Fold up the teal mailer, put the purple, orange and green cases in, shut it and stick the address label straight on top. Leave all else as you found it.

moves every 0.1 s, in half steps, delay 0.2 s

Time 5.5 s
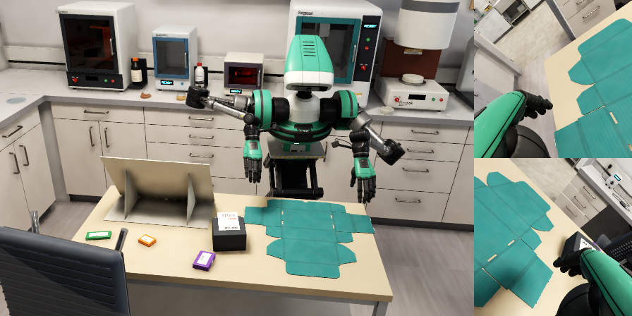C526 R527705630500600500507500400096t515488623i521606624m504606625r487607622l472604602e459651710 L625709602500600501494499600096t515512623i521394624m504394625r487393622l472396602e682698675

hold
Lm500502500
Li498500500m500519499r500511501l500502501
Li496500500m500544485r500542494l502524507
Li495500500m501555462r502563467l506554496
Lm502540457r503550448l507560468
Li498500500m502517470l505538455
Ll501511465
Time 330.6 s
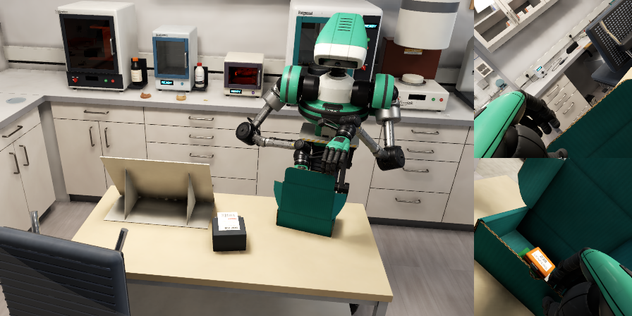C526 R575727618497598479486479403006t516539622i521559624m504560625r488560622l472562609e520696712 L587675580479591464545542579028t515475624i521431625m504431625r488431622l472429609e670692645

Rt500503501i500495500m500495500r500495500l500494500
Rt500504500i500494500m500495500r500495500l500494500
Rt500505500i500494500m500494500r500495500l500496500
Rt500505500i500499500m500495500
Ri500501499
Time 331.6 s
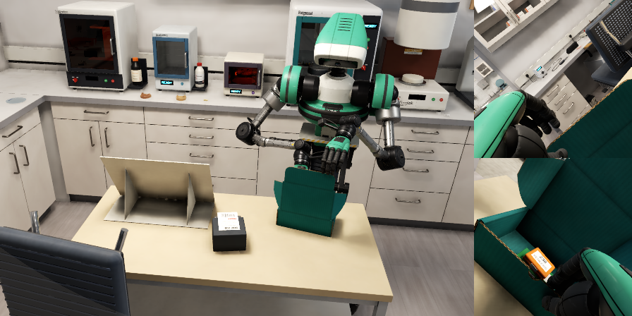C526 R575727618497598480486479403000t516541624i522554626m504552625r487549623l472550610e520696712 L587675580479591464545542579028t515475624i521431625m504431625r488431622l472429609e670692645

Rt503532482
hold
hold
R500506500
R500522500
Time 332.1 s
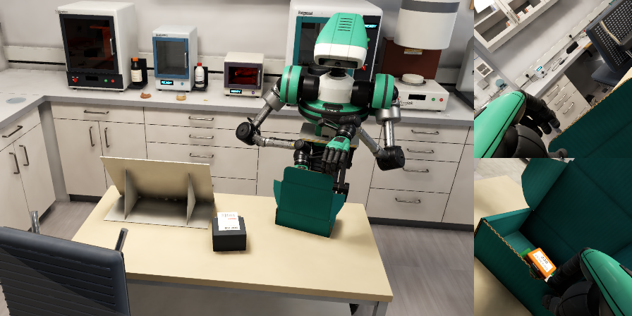C526 R575727618497598479486479403000t516541624i521554626m504551625r487547622l472549610e520696712 L587675580479591464545542579028t515475624i521431625m504431625r488431622l472429609e670692645

R499532502
R499534502
hold
R500530500
hold
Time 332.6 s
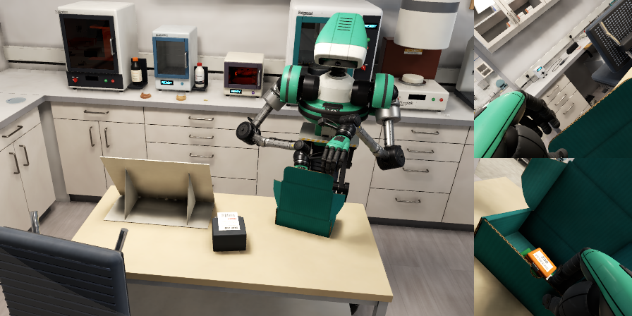C526 R575728618497597477486477404000t516542623i521555626m504552625r486548622l472549610e520697713 L587674581479591463545542579028t515475624i521431625m504431625r488431622l472429609e670692645

hold
hold
L498516495
L496530494500502500500
L495540496500504500500
L497536501500504500500
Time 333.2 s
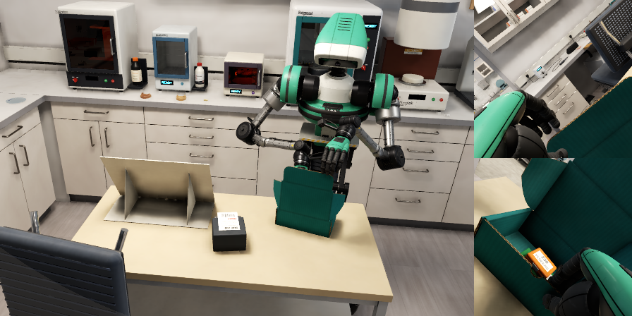C526 R575728618497597478486477404000t516542623i521555626m504552625r486548622l472549610e520697713 L587677581479591463546542578028t515475624i521431625m504431625r488431622l472429609e671693646

L509528529
R500528500 L523518559
L531516575
L529522572i500501500
L522524557i500502500
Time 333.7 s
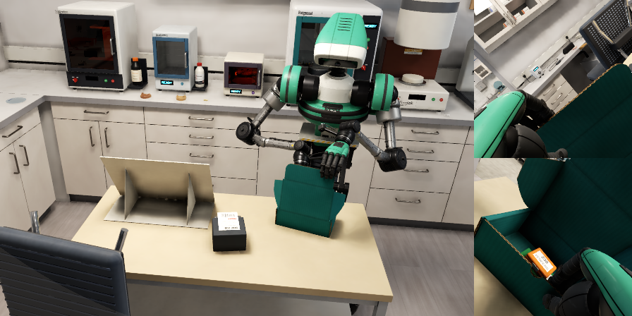C526 R575728618497597478486478404000t516542623i521555626m504552625r486548622l472549610e520697713 L590683592478590463547543577029t515475624i521430626m504431625r488431622l472429609e677699653

R500526500 L516524540
L511528527i500504499
L509532522i500505499
L508540520i500506499m501502500
L506546513i500507499m501503500
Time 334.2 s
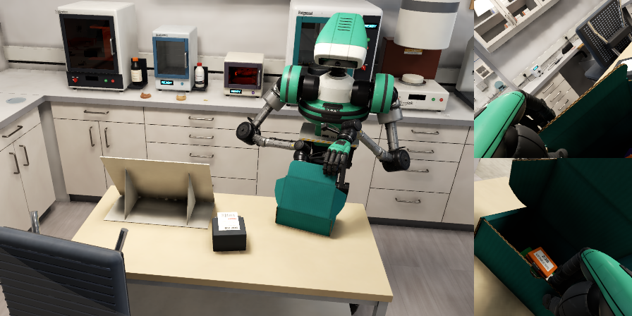C526 R575728618497597478486478404000t516542623i521555626m504552625r486548622l472549610e520697713 L595688603478590463547543577031t515475624i521428626m504429625r488431622l472429609e684703661

L502550505i500507499
L499550497m500505500
L496552492i499505499
L497548486i499500500m500507499
L496532488i500497500
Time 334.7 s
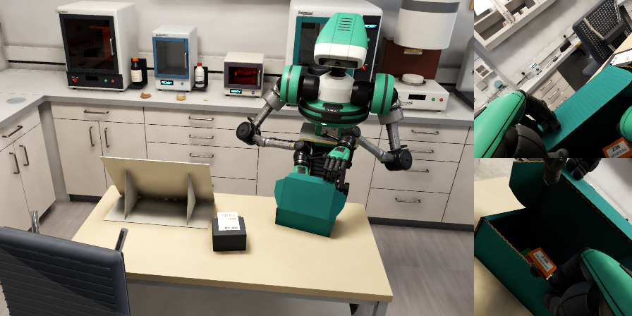C526 R575728618497597478486477404000t516542623i521555626m504552625r486548622l472549610e520697713 L595698605478590463547543577028t515475624i521435625m504429626r488431622l472429609e688705667

L497516490i501496501m500503499
hold
Lm500499500
Li500499500m500497500
R499528502 L499500496t500502500i500497500m500494501r500498500l500498500
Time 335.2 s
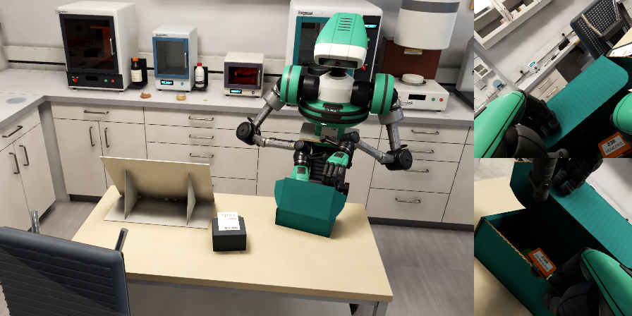C526 R575728618497597478486477404000t516542623i521555626m504552625r486548622l472549610e520697713 L595701604478590463547543577027t515475624i521432625m504435625r488431622l472429609e689705668

L499472496t500507500i500491500m500490501r500493500l500493500
L498438495i500491500m500491501
L487418478i500495500m500493500
L473416463502498501500i499500500m500496500
L464420447i500502500m500499500
L462428440500496500500i500501500m500501500
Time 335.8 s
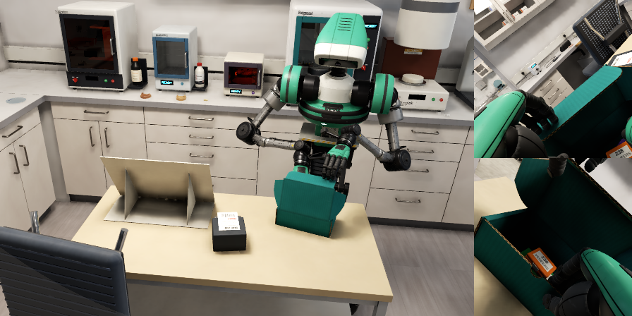C526 R575728618497597478486477404000t516542623i521555626m504552625r486548622l472549610e520697713 L594689602479591464547542578044t515482624i521423625m504423625r488424622l472422609e680702660

L463458425m500502500
L465492419500496500500e473464456
L479508441e494474470
L492506474
hold
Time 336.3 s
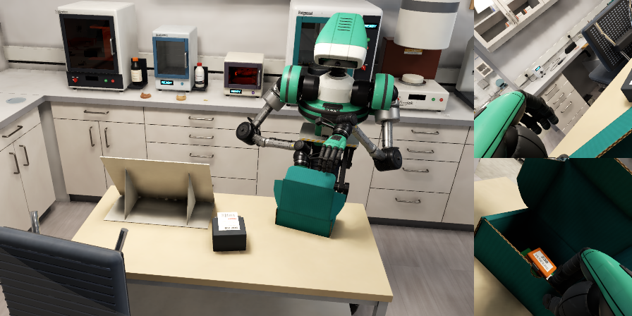C526 R575728618497597478486477404000t516542623i521555626m504552625r486548622l472549610e520697713 L585677586480591464545542579043t515482624i521424625m504424625r488424622l472422609e669693647

hold
L499502496
hold
L499504491
L497504490
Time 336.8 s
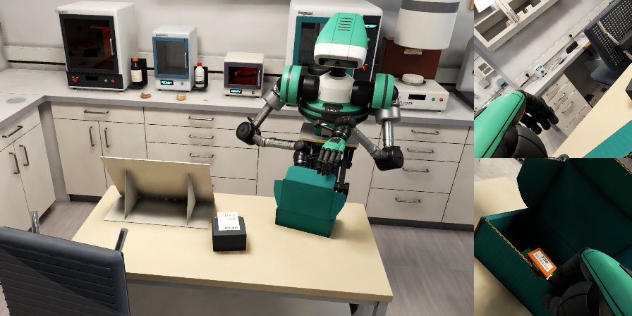C526 R575728618497597478486477404000t516542623i521555626m504552625r486548622l472549610e520697713 L584678585480591463544542579043t515482624i521424625m504424625r488424622l472422609e669694647

hold
hold
hold
L503514503
L506526513
L510532525
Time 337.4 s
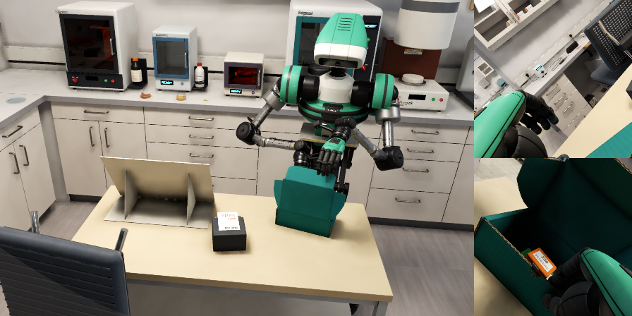C526 R575728618497597478486477404000t516542623i521555626m504552625r486548622l472549610e520697713 L584679584480591463544542579043t515482624i521424625m504424625r488424622l472422609e670694647

L512530532
L514530537
L513532534
L509536522503500499500
L504540506505500498500t500502500
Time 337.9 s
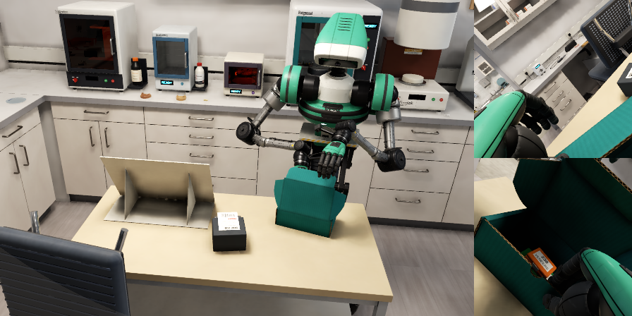C526 R575728618497597478486477404000t516542623i521555626m504552625r486548622l472549610e520697713 L588686593479591463544542579041t515481624i521424625m504424625r488424622l472422609e676699654

L498546493508500494500
L493552483513500492500t500503501
L487554470518500492500t500504501
L484550460519500490500
L488534468
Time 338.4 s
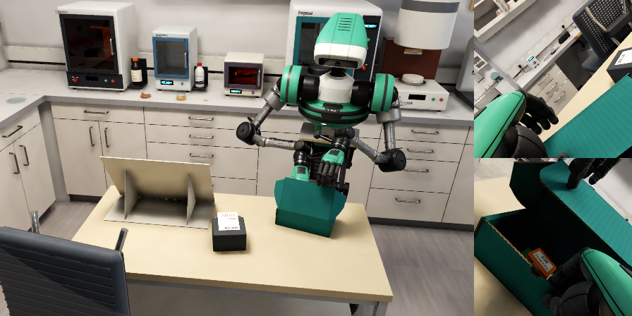C526 R575728618497597477486477404000t516543623i521555626m504552625r486548622l472549610e520697713 L587697593484594471546533582042t515482625i521424625m504424625r488424622l472422609e675700655

L493516483505500498500
hold
hold
Lt500499500
Li500503500m500503500r500503500l500502500
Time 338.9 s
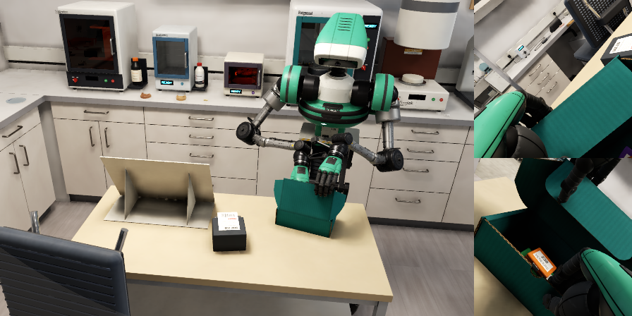C526 R575728618497597478486477404000t516543623i521555626m504552625r486548622l472549610e520697713 L586701589487596476547527584045t515484625i521424625m504424625r488424622l472422609e673699654

L498504493i500505500m500505500r500505500l500504500
L498504489503500499500i500505500m500505500r500505500l500504500
L496506488i500499500m500505500r500505500l500505500
L496506488m500505500r500505500l500505500
L496504488501500498500i500501500m499500500r500504500l500505500
L498504489503500499500t500490498i500506499m500500499
L498506489l500502500
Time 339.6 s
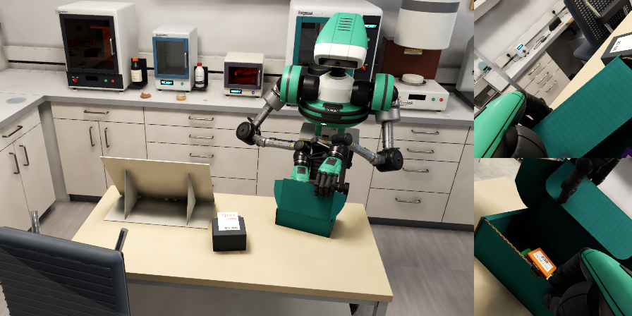C526 R575728618497597478486477404000t516543623i521555626m504552625r486548622l472549610e520697713 L586701588488597477547526584042t515485625i521425626m504431626r488432622l472429609e671698653

L497506490503500499500t500491499i500505500m500502500r500502499l500502500
L496504492i500505500m500503500r500503499
Lt500492499i500506499m500504499l500502500
Lt500490498i500507498m500505499l500503500
Lt500489498
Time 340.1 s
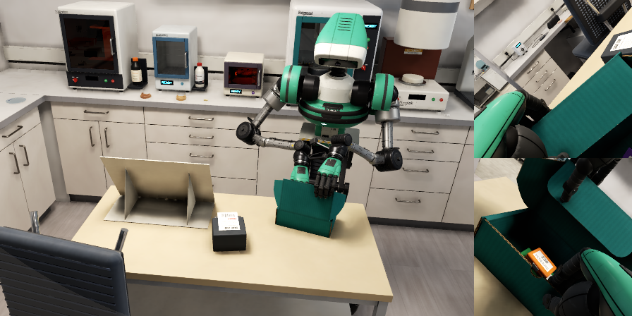C526 R575728618497597478486477404000t516543623i521555626m504552625r486548622l472549610e520697713 L585702587489597479547524585034t516480624i521430626m504431625r488434621l472433609e670698652

Lt500489498i500507499m500504500
Lt500489498i500507499m500504499l500501500
Lt501489498i500508499m500505499r500501500l500501500
Lt501489498i499509498m500506499l500502500
Lt501488498i499510498l500502500
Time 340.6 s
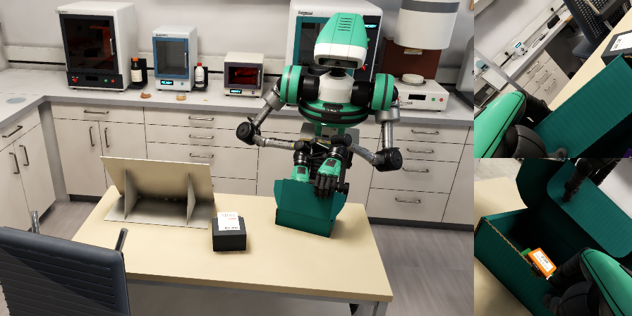C526 R575728618497597478486477404000t516543623i521555626m504552625r486548622l472549610e520697713 L585702587489597479547524585023t515473623i521434625m504435625r488435621l473436609e670698652

Lt501487497i499511497m501506498r500501500l500503500
L499502496t501487496i500511497m501506498l500503500
Lt501487496i500511497m500506498r500501500l500503500
Lm500505499r500501500l500503500
Lt500490497i499509497m500505499r500501500
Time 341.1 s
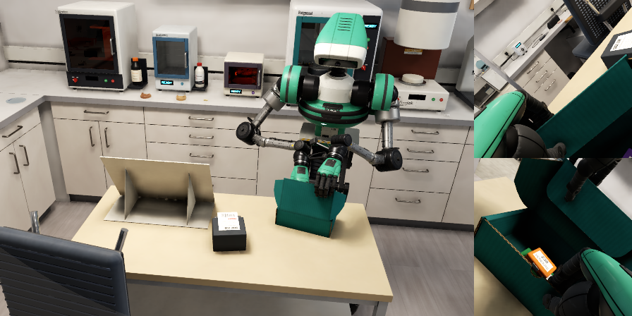C526 R575728618497597478486477404000t516542623i521555626m504552625r486548622l472549610e520697713 L585702586489597479547524585011t516466622i521440624m504441624r488437621l473439609e670698652

Lt500490497i499509497r500501500l500502500
Li500509497m500504499r500501500l500502500
Lt500490497m500504499r500501500
Lt501490497i500508498m500504499r500501500l500502500
Lt501490497i499508498r500501500
